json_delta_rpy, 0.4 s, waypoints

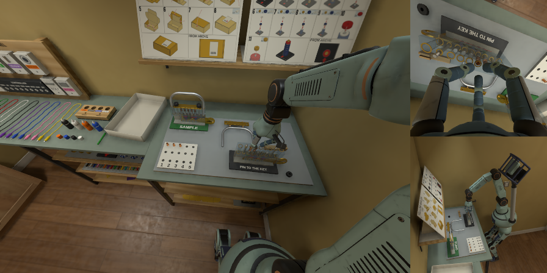R 394 27 185, 1 0 -100, 20 98 0, 19, tips 0 -17 146, 15 9 146, -16 9 146. Base. Camera 46 217 665, 60 6 -80, 10 -100 0

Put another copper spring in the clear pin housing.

{"arm": {"position": {"x": 25.6, "y": 157.9, "z": -1.5}, "rotation": {"roll": 0.0, "pitch": 0.1, "yaw": 0.0}, "grip": 0.14, "thumb": {"thumb_x": 0.0, "thumb_y": -1.5, "thumb_z": 0.5}, "index": {"index_x": 1.7, "index_y": 0.8, "index_z": 1.0}, "middle": {"middle_x": -0.6, "middle_y": 0.7, "middle_z": 0.5}}, "base": {"forward": 0.0, "left": 0.1, "turn_left": 0.0}}
